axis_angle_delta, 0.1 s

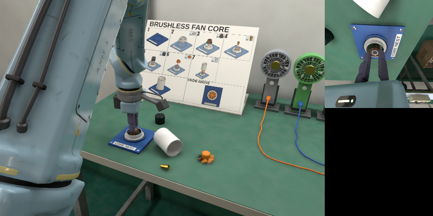R 536 151 48, 1 0 -100, -97 -25 -1, 18. Camera 23 -191 421, 80 39 -46, 44 -90 0

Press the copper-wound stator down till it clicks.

position: 0.0 0.0 -1.0; rotation: 0.29 0.96 -0.01 0.5
